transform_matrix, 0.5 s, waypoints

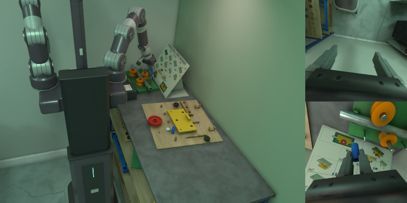R 366 -532 177, 10 -39 -91, 85 52 -13, 19. L 387 208 366, 0 0 -100, 0 100 0, 94. Base. Camera -1200 84 1082, 75 -31 -58, -33 -94 8
right matrix: -0.523 0.846 0.102 0.366 0.761 0.517 -0.393 -0.532 -0.385 -0.128 -0.914 0.177; gripper: 0.019
left matrix: -1.000 0.000 -0.001 0.387 0.000 1.000 0.001 0.208 0.001 0.001 -1.000 0.366; gripper: 0.094
base: 0.000 0.000 0.000

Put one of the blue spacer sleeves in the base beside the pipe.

right matrix: -0.774 0.556 0.303 0.569 0.509 0.831 -0.224 -0.524 -0.376 -0.019 -0.926 0.168; gripper: 0.000
